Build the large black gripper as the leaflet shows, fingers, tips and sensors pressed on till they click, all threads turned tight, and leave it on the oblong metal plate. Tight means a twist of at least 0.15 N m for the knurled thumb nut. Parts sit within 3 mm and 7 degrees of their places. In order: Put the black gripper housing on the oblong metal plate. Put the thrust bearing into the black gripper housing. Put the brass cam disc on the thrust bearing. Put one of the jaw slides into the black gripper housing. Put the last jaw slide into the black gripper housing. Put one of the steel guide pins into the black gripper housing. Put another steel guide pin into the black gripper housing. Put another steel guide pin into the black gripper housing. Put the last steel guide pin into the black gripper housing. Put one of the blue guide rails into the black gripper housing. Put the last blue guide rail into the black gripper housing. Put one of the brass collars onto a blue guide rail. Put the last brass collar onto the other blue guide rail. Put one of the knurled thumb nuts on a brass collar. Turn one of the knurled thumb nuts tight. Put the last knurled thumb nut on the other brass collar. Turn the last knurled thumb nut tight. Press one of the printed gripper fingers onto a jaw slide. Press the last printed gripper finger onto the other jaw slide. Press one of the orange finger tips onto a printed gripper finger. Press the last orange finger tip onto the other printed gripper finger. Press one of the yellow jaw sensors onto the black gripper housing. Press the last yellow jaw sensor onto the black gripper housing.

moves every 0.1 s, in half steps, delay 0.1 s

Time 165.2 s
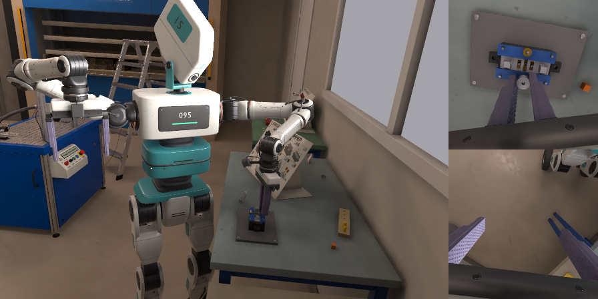C520 R397590472500600500590500543128e337537515 L545653511500600500480500598020e585565571

L500508500500554500500
L500508500500556500500
L500508500500556500500
L500508500500556500500
L500508500500556500500
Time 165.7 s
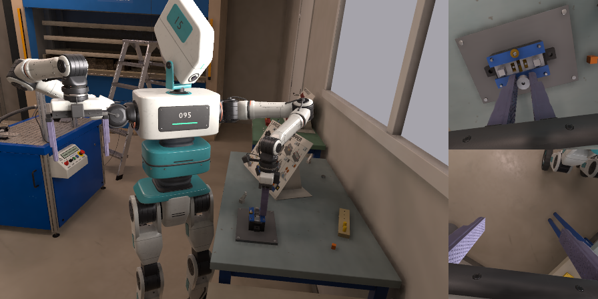C520 R397590472500600500590500543128e337537515 L545653511500600500531500595020e585565571

L500508500500554500500
L500508500500540500500
L500508500500526500500
L500508500500520500500
L500508500500518500500
